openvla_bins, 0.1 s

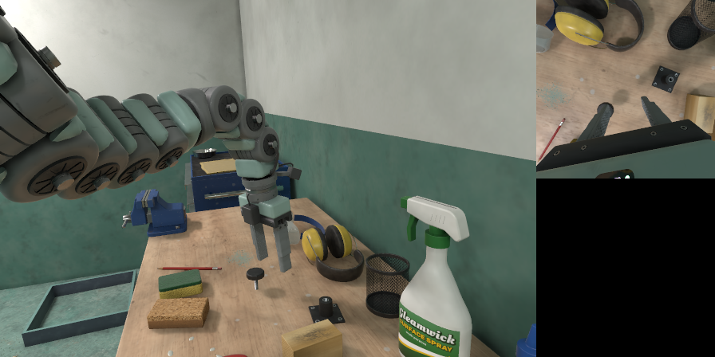R 11 171 753, 16 94 30, 63 14 -76, 66. Base. Camera 434, -7 -97 -23

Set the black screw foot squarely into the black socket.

120 128 136 124 114 128 152 128 128 128
